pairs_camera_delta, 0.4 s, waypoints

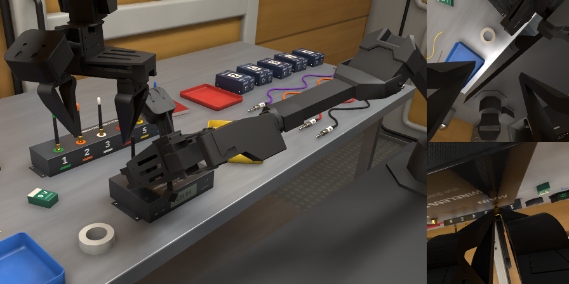R -134 50 749, -66 20 73, -66 31 -68, 8. L -143 -12 537, -1 89 45, 96 13 -23, 66. Camera 1305, 5 -89 -46

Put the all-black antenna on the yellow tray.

R: position x=+1 y=+0 z=+1 rotation rx=+0.5 ry=-12.0 rz=-6.3 grip=-2 | L: position x=+0 y=+0 z=+0
